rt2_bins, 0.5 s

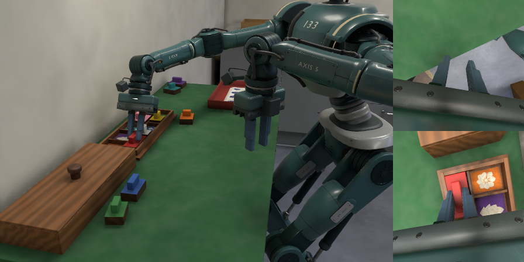R 616 54 47, 15 40 -90, 94 -35 0, 15. L 329 329 140, 0 -1 -100, -87 -50 1, 31. Base. Camera 547 1057 490, -10 -91 -40, -99 11 0

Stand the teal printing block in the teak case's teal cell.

0 128 128 128 128 128 128 183 128 128 128 128 128 128 183 128 128 128
